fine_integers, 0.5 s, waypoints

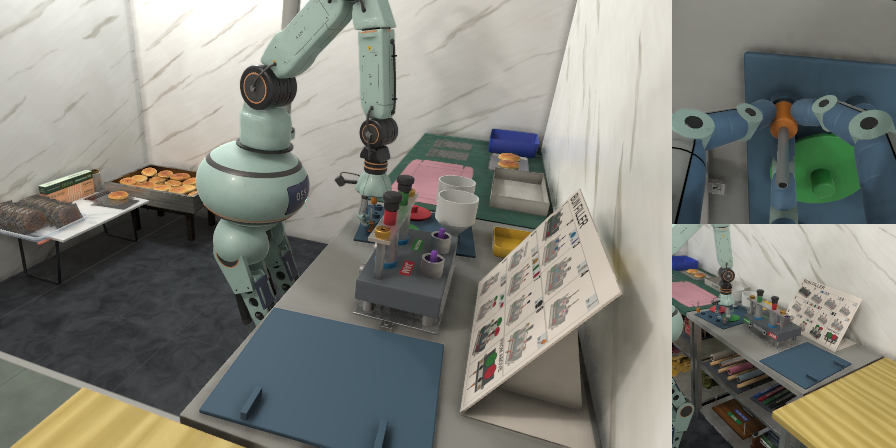R 331 -72 42, 0 0 -100, 30 96 0, 14, tips 0 -15 145, 13 7 145, -14 7 145. Base. Camera 605 -1171 543, -29 86 -41, 94 34 5
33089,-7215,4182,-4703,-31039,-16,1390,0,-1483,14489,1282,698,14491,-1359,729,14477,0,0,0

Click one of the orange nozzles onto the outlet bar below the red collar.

32965,-7630,6833,-4999,-31125,-28,0,0,465,13498,-1112,-667,12907,1072,-643,12894,-7,-20,0
